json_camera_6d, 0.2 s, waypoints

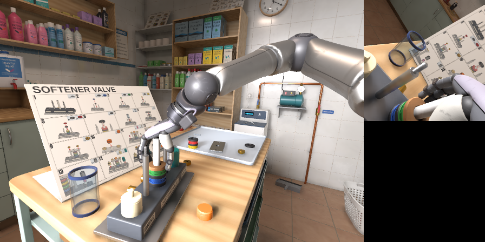R -60 100 417, -2 98 20, -95 -8 30, 44, tips 13 10 105, 18 67 106, 3 66 105, -11 68 103. Base. Camera 271, 3 -98 -19
{"arm": {"position": [-0.060, 0.100, 0.417], "rotation": [-0.312, 0.179, -0.933, -0.950, -0.084, 0.302], "gripper": 0.044, "thumb": [0.013, 0.010, 0.105], "index": [0.018, 0.067, 0.106], "middle": [0.003, 0.066, 0.105], "ring": [-0.011, 0.068, 0.103]}, "base": [0.000, 0.000, 0.000]}

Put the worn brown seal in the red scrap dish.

{"arm": {"position": [-0.060, 0.099, 0.417], "rotation": [-0.328, 0.175, -0.928, -0.944, -0.087, 0.318], "gripper": 0.036, "thumb": [0.013, 0.014, 0.105], "index": [0.018, 0.062, 0.106], "middle": [0.003, 0.061, 0.105], "ring": [-0.011, 0.063, 0.103]}, "base": [0.001, 0.000, 0.001]}
